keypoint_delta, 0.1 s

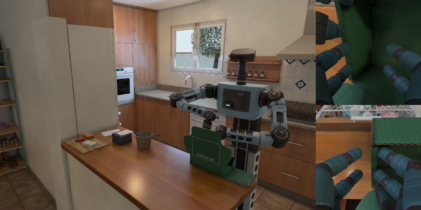R 283 609 1329, -31 91 -26, 69 3 -72, 19, tips 18 -16 131, 19 20 132, -19 16 131, -19 -16 131. L 271 626 1252, -43 82 37, 57 56 -60, 46, tips 18 31 131, 19 -31 131, -19 -31 131, -19 31 131. Base. Camera 1627, 0 23 97, 100 1 0

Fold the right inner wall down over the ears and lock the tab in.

R499501499496500504503501497t500496501i500499499m500504501r500496500 L499503503496495500512516483t500500500i500531492m500501500r500500500 B500500500
